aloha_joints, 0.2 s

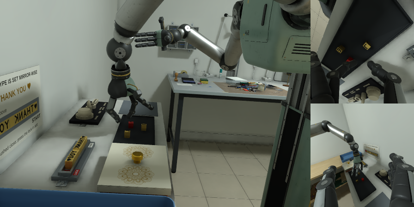R joints -15 48 40 120 -64 36 150, 454 -292 1124, 47 88 -7, 87 -47 -12, 126, tips 0 -75 145, 23 74 147, 0 74 147, -23 74 147. L joints 103 11 -127 88 -44 21 26, 542 6 870, -7 -21 -97, 80 57 -18, 24, tips 0 22 145, 23 -103 129, 0 -20 147, -23 -103 129. Torso joints 738. Base. Camera 474 819 1152, -5 -96 -27, -100 3 7
[1.806, 0.198, -2.213, 1.533, -0.776, 0.359, 0.455, 0.19, 0.000, 0.022, 0.145, 0.023, -0.103, 0.129, 0.000, -0.020, 0.147, -0.023, -0.103, 0.129, -0.266, 0.830, 0.689, 2.096, -1.115, 0.629, 2.626, 1.00, 0.000, -0.075, 0.145, 0.023, 0.074, 0.147, 0.000, 0.074, 0.147, -0.023, 0.074, 0.147, 0.738, 0.000, 0.000, 0.000]

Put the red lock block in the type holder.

[1.783, 0.186, -2.206, 1.553, -0.697, 0.344, 0.180, 0.19, 0.000, 0.022, 0.145, 0.023, -0.102, 0.129, 0.000, -0.021, 0.147, -0.023, -0.103, 0.129, -0.267, 0.829, 0.687, 2.096, -1.114, 0.628, 2.623, 1.00, 0.000, -0.075, 0.145, 0.023, 0.074, 0.147, 0.000, 0.074, 0.147, -0.023, 0.074, 0.147, 0.739, 0.000, 0.000, 0.000]
